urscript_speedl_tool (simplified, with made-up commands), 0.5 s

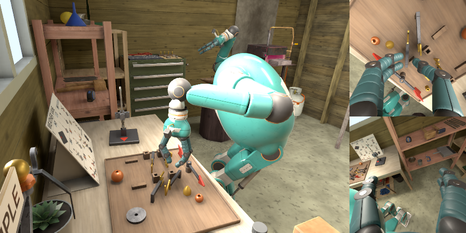R 196 164 1566, -82 50 -29, -21 21 95, 126, tips 0 -75 146, 12 74 147, -12 74 147. L 8 422 658, -5 99 -11, -90 0 44, 18, tips 0 18 146, 12 -17 146, -12 -17 147. Base. Camera 525, 1 37 93, 100 -2 0

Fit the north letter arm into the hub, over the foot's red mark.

right: speedl(in_tool([0.000, 0.000, 0.000, 0.00, 0.00, 0.00]), a=5)
right: rq_move(0)
right: set_thumb([0.000, 0.000, 0.000])
right: set_index([0.000, 0.000, 0.000])
right: set_middle([0.000, 0.000, 0.000])
left: speedl(in_tool([-0.009, -0.001, 0.042, 0.00, 0.00, 0.00]), a=5)
left: rq_move(218)
left: set_thumb([0.000, 0.000, 0.000])
left: set_index([0.000, 0.000, 0.000])
left: set_middle([0.000, 0.000, 0.000])
set_base([0.000, 0.000, 0.000])
